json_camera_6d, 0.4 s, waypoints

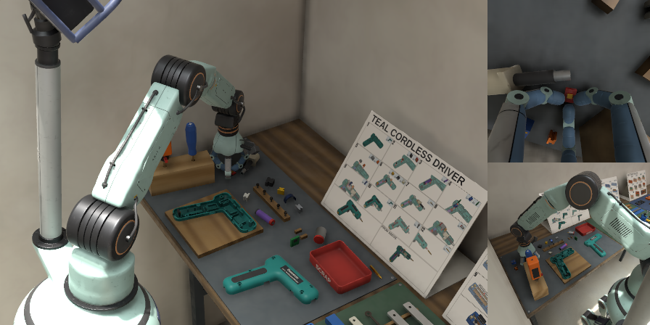R -45 30 2084, 0 80 60, -87 30 -39, 12, tips 0 -15 132, 13 9 132, -9 5 130. Base. Camera 1263, 0 -80 -59
{"arm": {"position": [-0.045, 0.030, 2.084], "rotation": [0.492, 0.523, -0.695, -0.870, 0.296, -0.394], "gripper": 0.012, "thumb": [0.000, -0.015, 0.132], "index": [0.013, 0.009, 0.132], "middle": [-0.009, 0.005, 0.130]}, "base": [0.000, 0.000, 0.000]}

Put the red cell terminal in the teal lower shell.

{"arm": {"position": [-0.045, 0.027, 2.082], "rotation": [0.492, 0.523, -0.695, -0.870, 0.295, -0.394], "gripper": 0.000, "thumb": [0.000, -0.012, 0.130], "index": [0.010, 0.005, 0.130], "middle": [-0.009, 0.005, 0.130]}, "base": [0.000, 0.000, 0.000]}
